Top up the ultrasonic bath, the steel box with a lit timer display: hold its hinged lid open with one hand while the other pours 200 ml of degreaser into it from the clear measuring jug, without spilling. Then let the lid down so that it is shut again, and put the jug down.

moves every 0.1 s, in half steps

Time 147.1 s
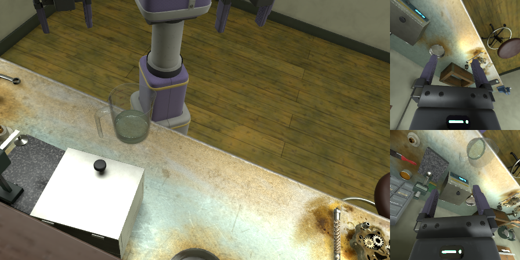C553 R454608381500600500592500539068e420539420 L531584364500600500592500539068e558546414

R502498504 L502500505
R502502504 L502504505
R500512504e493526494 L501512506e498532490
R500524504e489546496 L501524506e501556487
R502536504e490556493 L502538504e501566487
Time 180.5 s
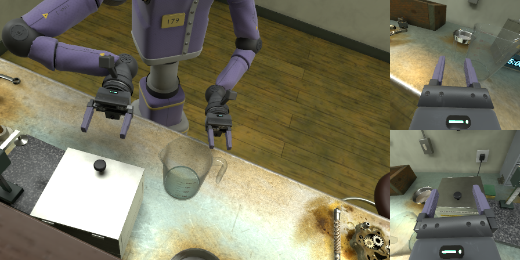C553 R474643345489504401401500511068e424629395 L544680366503499400400495497038e569666461

hold
hold
hold
hold
hold
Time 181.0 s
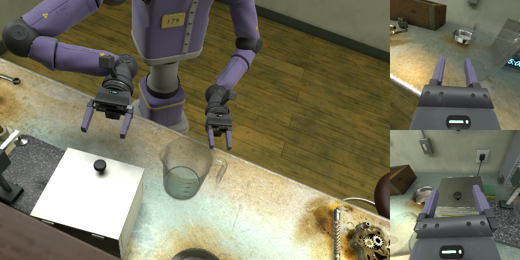C553 R474643345489504401401500511068e424629395 L544680366503499400400495497038e569666461

done
